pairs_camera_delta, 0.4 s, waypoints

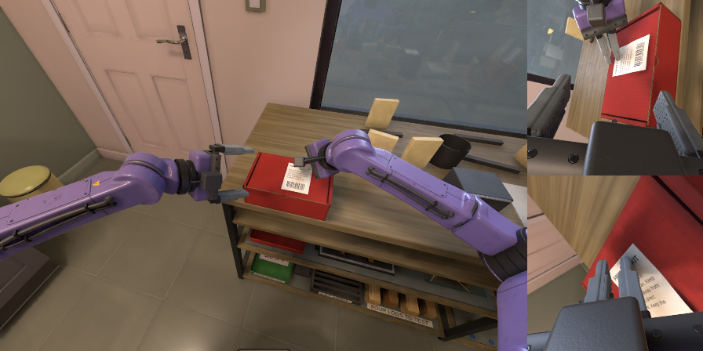R 122 -37 674, -33 7 94, 34 94 5, 13. L -45 -7 515, 80 -7 59, -13 95 29, 94. Base. Head 0 46. Camera 1338, 0 -70 -72

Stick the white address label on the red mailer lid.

R: position x=-11 y=-9 z=-5 rotation rx=-0.4 ry=+0.1 rz=+0.0 grip=+1 | L: position x=+0 y=+0 z=+1 rotation rx=-0.2 ry=+0.0 rz=+0.1 | base forward=+0 left=+0 turn_left=+0.0 | head pan=+0.1 tilt=+0.0
